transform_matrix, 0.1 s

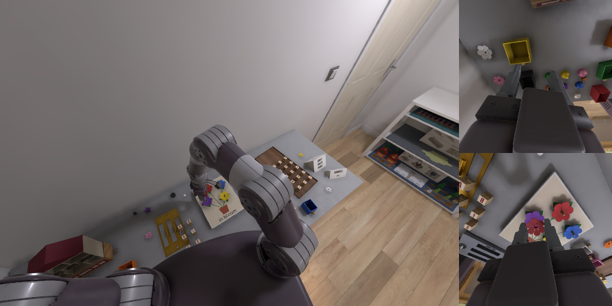R 411 -6 102, 0 0 -100, 94 -35 0, 36. L 119 581 113, 0 0 -100, -7 -100 0, 58. Base. Head -17 50. Camera 15 -20 868, 62 -19 -76, -30 -96 0
right matrix: 0.355 0.935 -0.003 0.411 0.935 -0.355 0.003 -0.006 0.002 -0.003 -1.000 0.102; gripper: 0.036
left matrix: 0.997 -0.075 0.004 0.119 -0.075 -0.997 -0.001 0.581 0.004 0.000 -1.000 0.113; gripper: 0.058
base: 0.000 0.000 0.000
head: -0.300 0.869

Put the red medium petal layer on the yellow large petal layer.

right matrix: 0.496 0.868 -0.005 0.412 0.868 -0.497 -0.002 -0.042 -0.004 -0.003 -1.000 0.101; gripper: 0.035
left matrix: 0.997 -0.075 0.004 0.119 -0.075 -0.997 0.000 0.582 0.004 0.000 -1.000 0.113
head: -0.298 0.869
